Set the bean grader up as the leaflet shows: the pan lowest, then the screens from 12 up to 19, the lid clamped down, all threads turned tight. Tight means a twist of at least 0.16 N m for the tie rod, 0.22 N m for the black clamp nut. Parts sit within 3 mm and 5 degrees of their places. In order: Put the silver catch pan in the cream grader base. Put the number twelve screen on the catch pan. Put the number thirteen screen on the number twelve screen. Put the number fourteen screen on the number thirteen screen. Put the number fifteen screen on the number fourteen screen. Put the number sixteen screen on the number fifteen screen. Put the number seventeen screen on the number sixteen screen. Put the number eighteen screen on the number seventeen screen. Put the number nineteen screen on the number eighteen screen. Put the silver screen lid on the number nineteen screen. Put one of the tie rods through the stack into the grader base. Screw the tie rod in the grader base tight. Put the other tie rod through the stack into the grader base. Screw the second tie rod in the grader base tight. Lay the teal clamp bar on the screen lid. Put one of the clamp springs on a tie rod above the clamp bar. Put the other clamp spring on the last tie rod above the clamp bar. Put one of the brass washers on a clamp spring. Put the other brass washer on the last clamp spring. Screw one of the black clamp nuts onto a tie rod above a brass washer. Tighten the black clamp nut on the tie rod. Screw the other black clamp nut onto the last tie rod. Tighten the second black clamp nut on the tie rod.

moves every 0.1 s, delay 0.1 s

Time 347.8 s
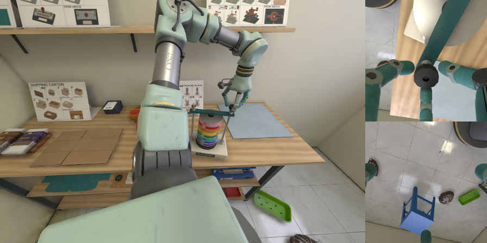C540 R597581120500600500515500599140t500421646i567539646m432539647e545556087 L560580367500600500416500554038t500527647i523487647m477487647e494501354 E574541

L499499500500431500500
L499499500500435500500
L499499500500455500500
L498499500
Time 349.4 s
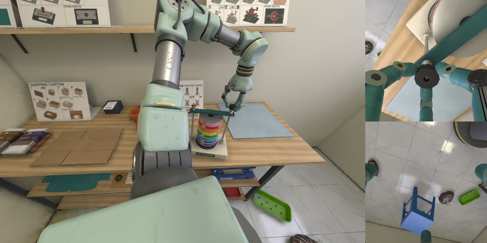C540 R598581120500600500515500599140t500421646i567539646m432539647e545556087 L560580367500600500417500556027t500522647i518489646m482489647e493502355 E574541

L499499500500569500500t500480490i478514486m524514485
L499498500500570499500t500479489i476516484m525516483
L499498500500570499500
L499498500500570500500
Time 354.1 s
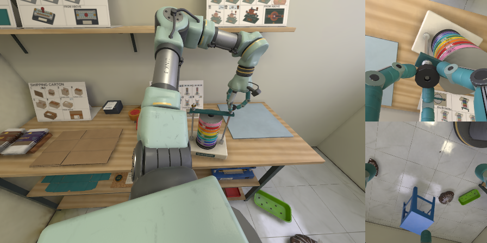C540 R597581120500600500515500599140t500421646i567539646m432539647e545556087 L560579367500600500430500429034t500526647i519486646m477491647e491507358 E574541

L492473500500497500500t500506500i509497500
L483472501500494500500m497495500
L472477503500491500500
L463482505500489500500
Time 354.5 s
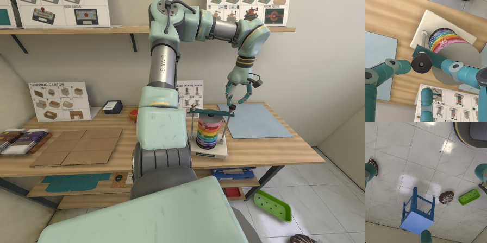C540 R597581120500600500515500599140t500421646i567539646m432539647e544556088 L556569368500600500434500425048t500532647i527484646m472485647e486504356 E574541

L458488507500488500500
L458492508500488500500
L459496508500488500500
L460499508500488501500
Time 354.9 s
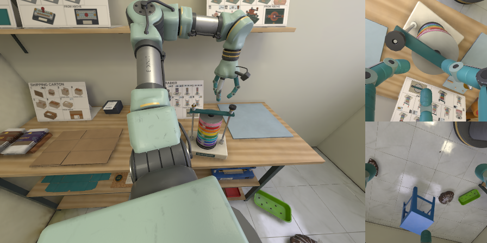C540 R598581120500600500515500599140t500421646i567539646m432539647e545556087 L541566370501600500446501416048t500532647i528483646m472484647e472505355 E574541

L461501508500487501500
L461503508500486501500
L461505509500486500500e469511495
L461507511500485500500
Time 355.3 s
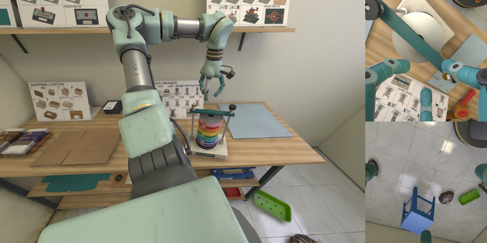C540 R598581120500600500515500599140t500421646i567539646m432539647e545556087 L529567373500600500459500409048t500532647i528483646m472484647e463507354 E574541

L462510512500485500500
L463513513500485501500
L465516513500484501500
L465519514500483501500
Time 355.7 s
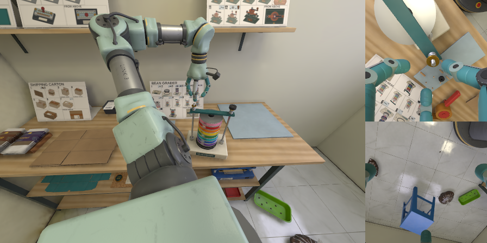C540 R598581120500600500515500599140t500421646i567539646m432539647e545556087 L516571378501600500477500403048t500532647i528483646m472484647e452511351 E574541

L466522515500482500500
L465525516500482500500
L466528517500481500500
L466531517500480501500
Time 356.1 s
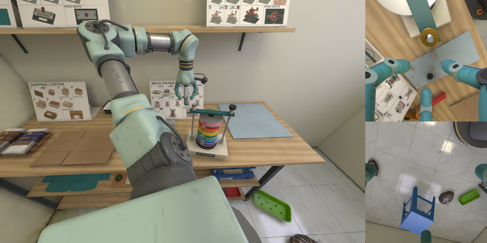C540 R598581120500600500515500599140t500421646i567539646m432539647e545555087 L502581384501600500503500400048t500532647i528483646m472484647e442515348 E574541

L467534517500479501500
L467536517501479501500
L467538516501478500500
L466539516501478500500e488520500
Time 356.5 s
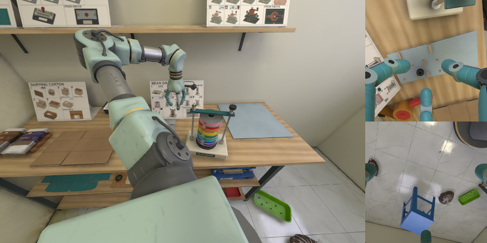C540 R598581120500600500515500599140t500421646i567539646m432539647e545555087 L492593390500600500526500403048t500532647i528483646m472484647e439519347 E574541

L466541516500478500500
L466542516500478500500
L466543516500478500500
L467544516500479500500
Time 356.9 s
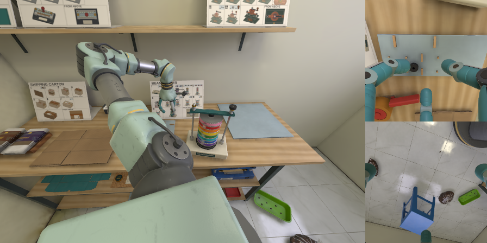C540 R598580120500600500515500599140t500421646i567539646m432539647e546555087 L478610397500600499555499416048t500532647i528483646m472484647e434528348 E574541

L467545516501480500500
L467544515501481500500e498524506
L468544514501482500500e499524506
L470543514500483500500e502526508
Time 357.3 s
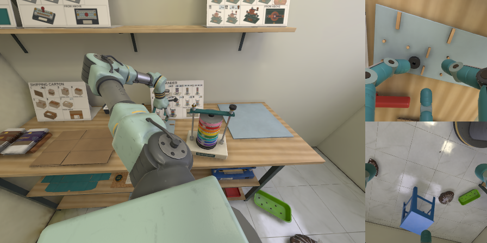C540 R598580120500600500515500599140t500421646i567539646m432539647e546555087 L468625402501600500572499430048t500532647i528483646m472484647e434534349 E574541

L473540512500486501500e504524508
L476535511500488501500
L482528507501491500500
L487523505501494500500
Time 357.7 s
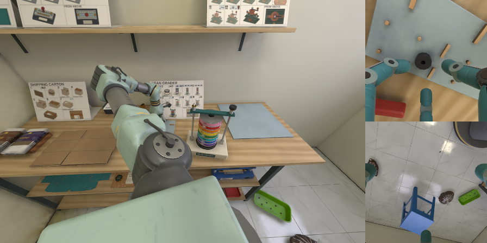C540 R598581120500600500515500599140t500421646i567539646m432539647e546555087 L459640407500600499583500444048t500532647i528483646m472484647e435543352 E574541

L493516502501497500500
L497511501
L499505499
hold
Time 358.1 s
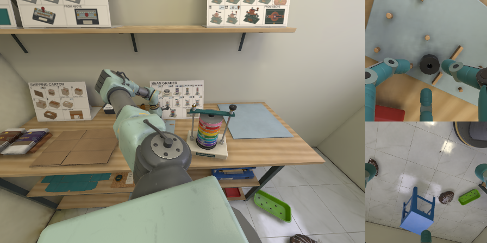C540 R598581120500600500515500599140t500421646i567539646m432539647e546555087 L457647408500600500585500448048t500532647i528483646m472484647e437548354 E574541

hold
hold
L500508497
L501516496
L501520496
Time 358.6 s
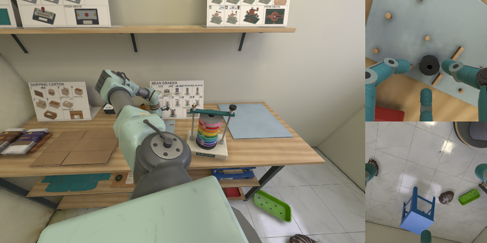C540 R598581120500600500515500599140t500421646i567539646m432539647e546555087 L457648407500600500585500448048t500532647i528483646m472484647e437549354 E574541

L500516498
L499510499
hold
hold
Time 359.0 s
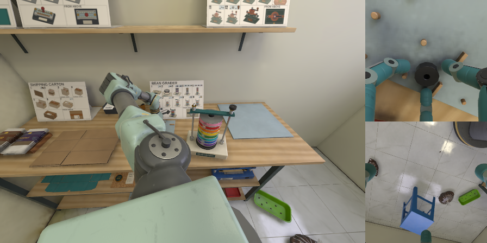C540 R598581120500600500515500599140t500421646i567539646m432539647e545555087 L457654407500600500585500448048t500532647i528483646m472484647e439551355 E574541

hold
Lt500496500i498502500m505502499
Lt500489500i491506500m505503499
Lm505503500
Lt500495500i495503500m504502500
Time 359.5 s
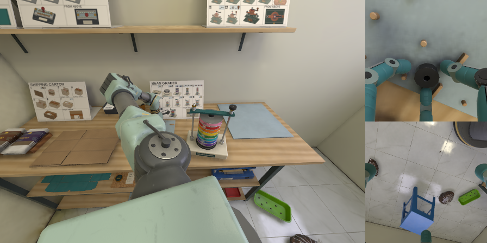C540 R598581120500600500515500599140t500421646i567539646m432539647e546555087 L457654407500600500585500448041t500528647i526485646m475486646e439551355 E574541

Lt500498500i496502500m504502500
Li499500500m502501500
Lt500495498i495503498m504503498
Lt500492497i491505496m508505496
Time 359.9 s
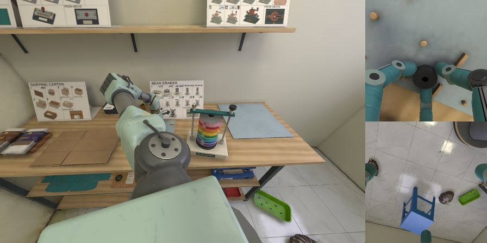C540 R598581120500600500515500599140t500421646i567539646m432539647e546555087 L457654407500600500585500448030t500522647i520488646m479488647e439551355 E574541

L499498499t500490496i488507495m511506495
L499494499i489507495m511506495
L499488499
L500478499500497500500
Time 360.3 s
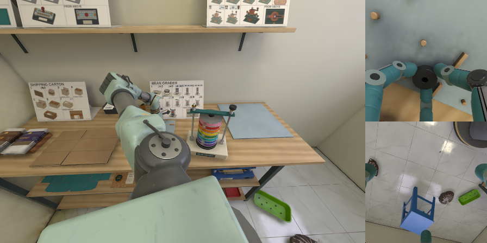C540 R598581120500600500515500599140t500421646i567539646m432539647e546555087 L457653407500600500585500448027t500520646i519489646m480489646e438551355 E574541

L500469499500493500500m510505496e490487492
L501461498500486500500t500492497
L503456498500479500500
L506452496500472500500
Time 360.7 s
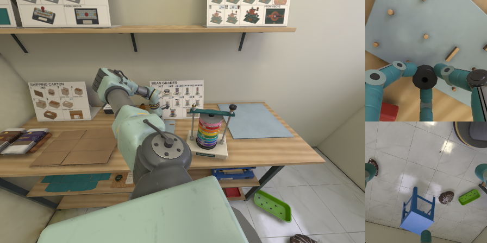C540 R598580120500600500515500599140t500421646i567539646m432539647e546555087 L458640406500600500592500461027t500520646i519489646m480489646e435543352 E574541

L508450495500467500500
L510448494500462500500t500490496i487508494m512506495
L511446494500458499500t500489495i486508493m514507494e495474489
L512445493500455499500e495477489
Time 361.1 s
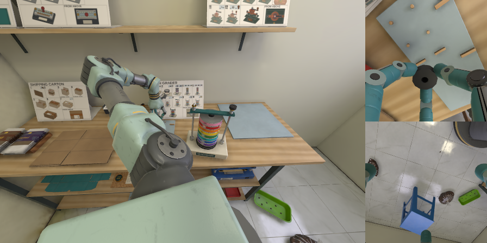C540 R598580120500600500515500599140t500421646i567539646m432539647e546555087 L461624405500600500600500499027t500520646i519489646m480489646e433535349 E574541

L513445492499452499500t500490495m513506494
L514447492499451500500
L514448492499450500500
L515450492500450500500i485509492m514507493
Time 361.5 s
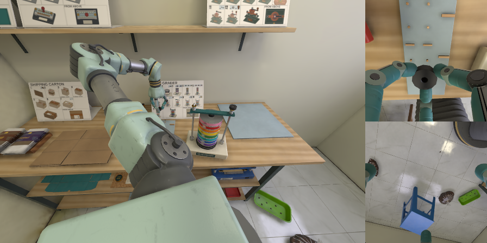C540 R598580120500600500515500599140t500421646i567539646m432539647e546555087 L466602402500600500578500562027t500520646i519489646m481488646e432524344 E574541

L515450491500450500500t500489495e504478492
L516451490500450500500e504480493
L516452490500450500500
L517453490500450499500
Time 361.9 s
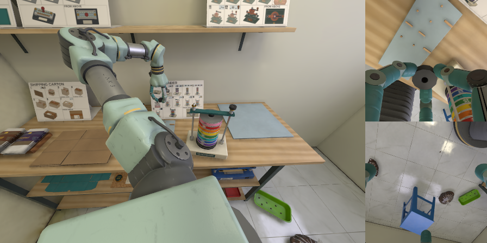C540 R598581120500600500515500599140t500421646i567539646m432539647e546555087 L472587399500600500534500594027t500520646i519489646m481489645e433518342 E574541

L518455490500451499500
L520455488500451499500
L522455487499450500500
L525457485499450500500
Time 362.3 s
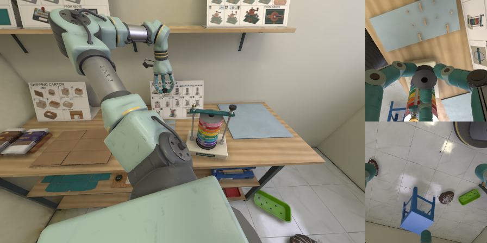C540 R598581120500600500515500599140t500421646i567539646m432539647e546555087 L480568395500600500465500594027t500520646i519489646m481489645e438507338 E574541

L528459484500450500500e516479495
L534463480500450499500
L539469477500450499500
L545480474500450499500
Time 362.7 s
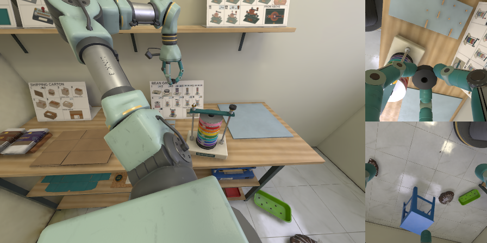C540 R598581120500600500515500599140t500421646i567539646m432539647e545555087 L490556389500600500421500561027t500520646i519489646m481489645e442501337 E574541

L550493472499451500500
L549508472499454500500
L544520475499459499500e515507517
L531528482500467499500e508514518
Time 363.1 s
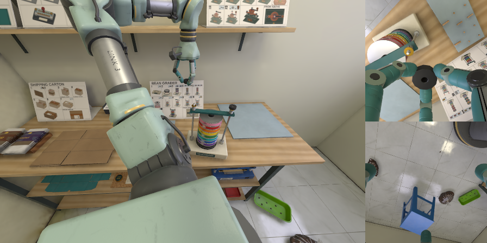C540 R598581120500600500515500599140t500421646i567539646m432539647e545555088 L510556378499600500400499500027t500520646i519489646m481489645e451497340 E574541

L519529489500475499500
L508525495500485499500
L503518497500492499500
L500510499
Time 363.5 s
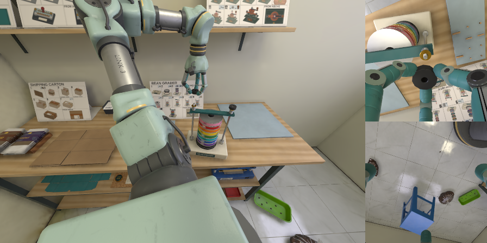C540 R598580120500600500515500599140t500421646i567539646m432539647e545555087 L515565375500600500403500477027t500520646i519489646m481489645e452502345 E574541

Li484509492m514506494
L499500500
hold
hold
L497504500
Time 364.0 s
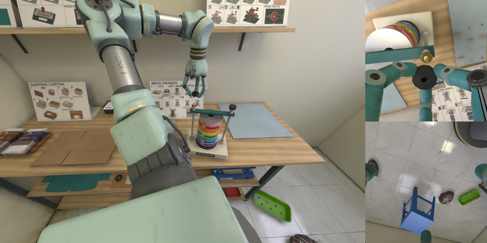C540 R598581120500600500515500599140t500421646i567539646m432539647e545555087 L515566375500600500403500476027t500520646i519489646m481488645e452502345 E574541

L497510500
L497515500
L498516500
L498516500
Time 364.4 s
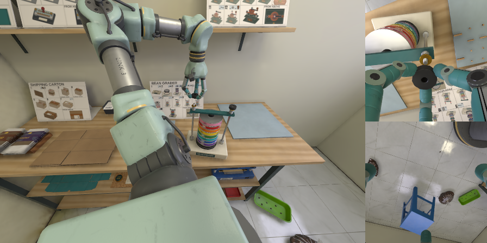C540 R598581120500600500515500599140t500421646i567539646m432539647e545555088 L515570375500600500403500476027t500520646i519489646m481488645e451504346 E574541

L498516499
L499514500
L499511499
L499506500
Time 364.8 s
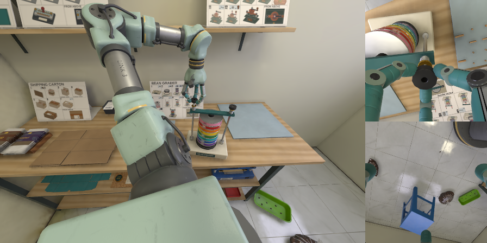C540 R598581120500600500515500599140t500421646i567539646m432539647e545555087 L515576375500600500403500476027t500520646i519489646m481488645e450507348 E574541

hold
hold
hold
L499500499
L499501500t500490496i483509491
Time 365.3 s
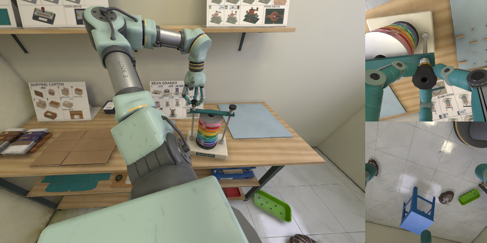C540 R598581120500600500515500599140t500421646i567539646m432539647e545555087 L515578375500600500403500476027t500520646i519489646m481488645e450508348 E574541

L499503500500504500500
L498502500500511500500
L498501500500530500500
L499500501500548500500
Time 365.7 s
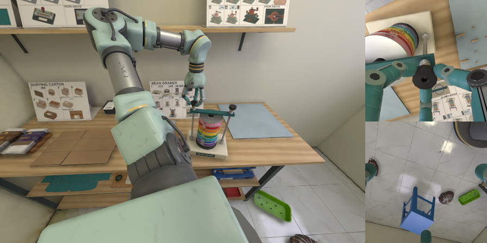C540 R598581120500600500515500599140t500421646i567539646m432539647e545555087 L515579375500600500401500485027t500520646i519489646m481488646e450508349 E574541

L499500501500561500500
L500499501500565500500
L500499501500566500500e500503502
L500499501500566500500m515505494
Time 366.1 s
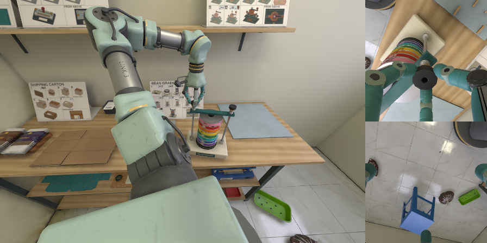C540 R598581120500600500515500599140t500421646i567539646m432539647e545555088 L515579375500600500423500564027t500520646i518488646m480489646e451508349 E574541

L500499501500567499500
L500499500500567500500
L500499500500567500500
L500500500500566500500
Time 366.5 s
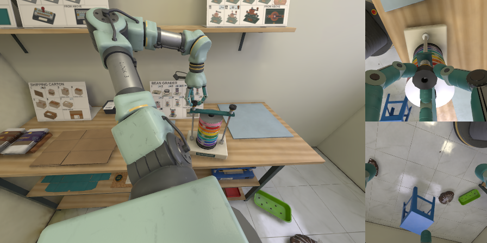C540 R598580120500600500515500599140t500421646i567539646m432539647e545555087 L515579376500600500496500600027t500520646i518488646m480488646e451508349 E574541

L500499499500566499500
L500499499500566499500
L500499499500566500500
L500500498500566500500i485509492m516504494e501502502
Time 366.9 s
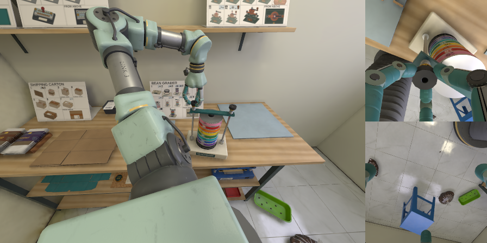C540 R598580120500600500515500599140t500421646i567539646m432539647e545555087 L515579375500600500563500577027t500520646i518488646m480488646e451508349 E574541

L500500498500567500500
L499499498500567499500
L499499498500567499500
L498499498500566500500
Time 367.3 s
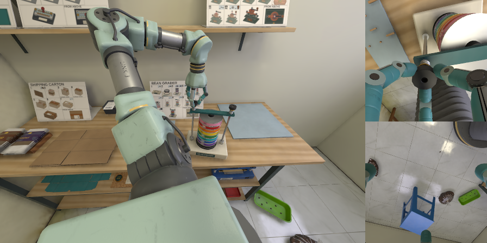C540 R598581120500600500515500599140t500421646i567539646m432539647e545555087 L516579375500600500600500494027t500519646i519489646m481488646e451508349 E574541

L498500499500566500500
L498500499500566500500
L498499499500566500500
L497499499500566500500e498503501
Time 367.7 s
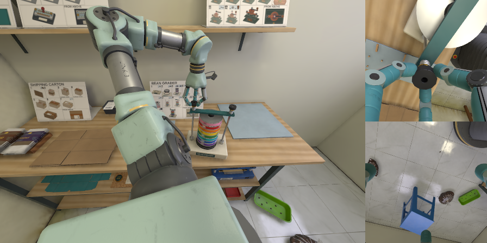C540 R598581120500600500515500599140t500421646i567539646m432539647e545555088 L515579375500600500563500423027t500519646i519489646m481488646e451508349 E574541

L497500500500567500500
L498500500500567499500t500491496m514505493
L498500500500567500500
L498499500500562500500
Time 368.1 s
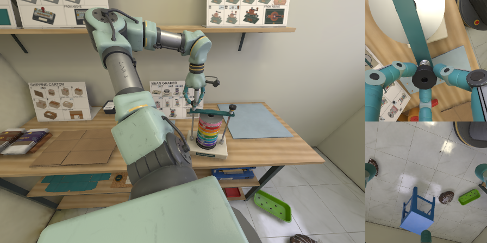C540 R598581120500600500515500599140t500421646i567539646m432539647e545555087 L515579374500600500495500400027t500519646i519489646m481488646e450508349 E574541

L498499500500543500500
L498499500500521500500
Lt500490496i483509492m515506494
L499499500
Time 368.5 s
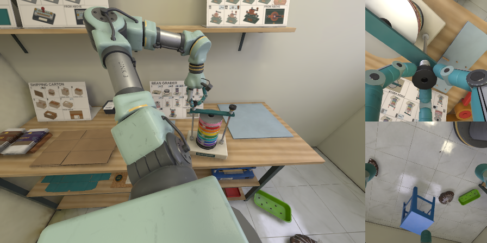C540 R598581120500600500515500599140t500421646i567539646m432539647e545555087 L515579374500600500449500414027t500519646i519489646m481488646e450508348 E574541

hold
L499499500500499500500t500493497i487507494m512504495
L499500501500492500500t500497499i496502498m504501498
L499500501500482500500t500501500i501500500m499500500
L500499501500464500500t500502500i501499500m498499500
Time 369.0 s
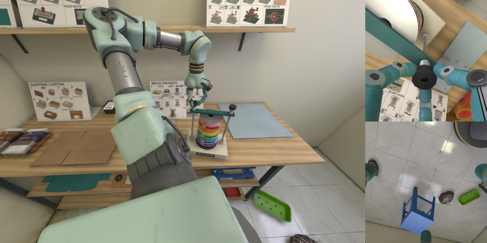C540 R598581120500600500515500599140t500421646i567539646m432539647e545555088 L515579375500600500454500411028t500520646i520489646m481487646e451508349 E574541

L500499501500447500500t500503500i502498500m497499500
L500499501500435500500e500503502
L499499501500431500500m499500500
L499499500500431499500t500502500
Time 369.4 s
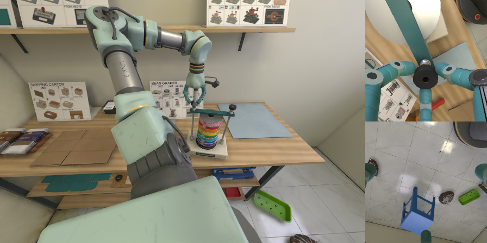C540 R598581120500600500515500599140t500421646i567539646m432539647e545555087 L515579375500600500518500402034t500523646i522487646m478486646e451508349 E574541

L499499500500431500500t500502500
L499499500500431500500t500502500
L499499500500431500500m499500500
L499499500500431500500t500501500e499502501
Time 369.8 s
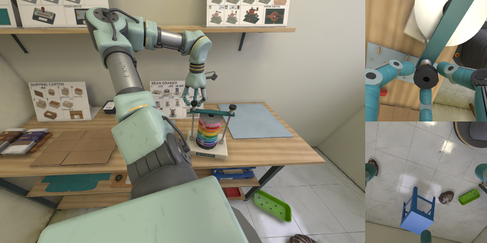C540 R598581120500600500515500599140t500421646i567539646m432539647e545555087 L515579375500600500587500450036t500526646i522487646m478487646e451508349 E574541

L498499499500431500500t500501500i501500501m499500501
L498499499500431500500
L499499500500432500500
L499499500500432500500
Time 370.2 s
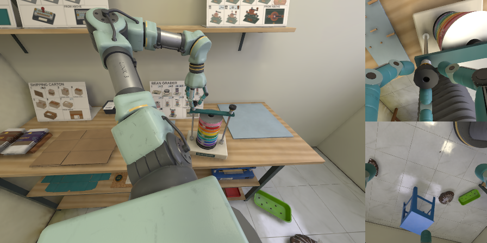C540 R598581120500600500515500599140t500421646i567539646m432539647e545555087 L515579375500600500594500534038t500527646i523487647m477486647e451508349 E574541

L499499500500431500500
L499499499500431500500e500502501
L499499499500431500500
L499499500500431500500
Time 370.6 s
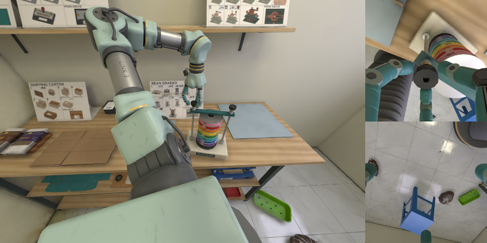C540 R598581120500600500515500599140t500421646i567539646m432539647e545556087 L515579375500600500536500593038t500527646i524487647m477487647e451509349 E574541

L499499500500431500500
L499499500500431500500
L499498499500431500500e501501501
L499498500500431500500
